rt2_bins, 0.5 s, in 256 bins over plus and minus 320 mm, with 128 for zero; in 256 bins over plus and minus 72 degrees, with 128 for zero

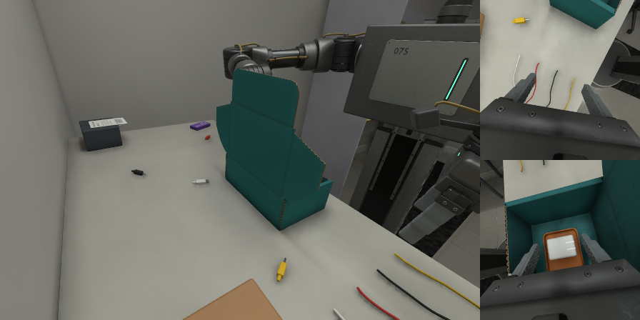R 514 -102 848, 7 60 -79, 99 -11 0, 80. L 529 158 943, 1 -24 -97, -100 -6 0, 90. Base. Camera 914 166 1159, -59 -66 -47, -76 64 6

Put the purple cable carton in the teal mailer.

0 125 105 156 125 129 114 70 128 128 128 128 128 128 46 128 128 128
